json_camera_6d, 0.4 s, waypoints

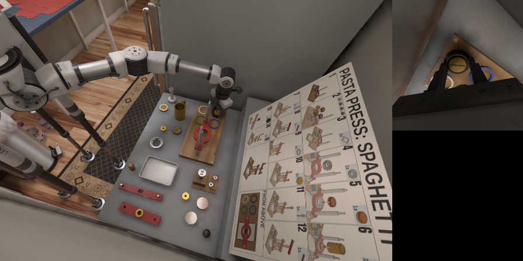R 110 -97 921, -7 53 85, 52 74 -42, 45. Camera 753, 6 -54 -84
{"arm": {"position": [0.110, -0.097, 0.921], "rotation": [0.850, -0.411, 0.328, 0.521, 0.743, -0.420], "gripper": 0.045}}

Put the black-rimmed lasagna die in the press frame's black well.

{"arm": {"position": [0.110, -0.096, 0.923], "rotation": [0.851, -0.411, 0.327, 0.521, 0.743, -0.420], "gripper": 0.055}}
